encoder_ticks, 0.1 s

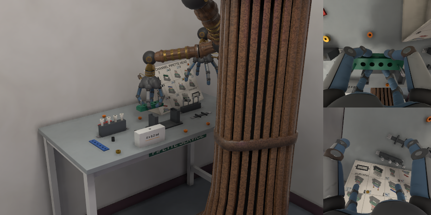R joints 22 44 -73 87 43 -99 -37, 665 -10 202, 0 0 -100, 0 100 0, 195, tips 0 -110 179, 109 0 179, 0 109 179, -109 0 179. L joints -50 54 116 108 -46 -80 88, 507 369 111, 1 1 -100, 93 -37 1, 61, tips 0 41 178, 38 5 177, -5 -39 177, -40 -5 177. Torso joints 588. Base. Camera -1631 800 909, 91 -21 -35, -23 -97 -1
2300,2551,1212,3033,2532,922,1632,195,0,-110,179,109,0,179,0,109,179,-109,0,179,1478,2660,3371,3280,1520,1135,3045,61,0,41,178,38,5,177,-5,-39,177,-40,-5,177,588,0,0,2048

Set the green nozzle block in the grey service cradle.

2301,2551,1212,3034,2531,923,1632,195,0,-110,179,109,0,179,0,109,179,-109,0,179,1404,2685,3423,3363,1527,1121,3029,46,0,24,171,16,-14,167,10,-17,167,-17,15,166,588,0,0,2048
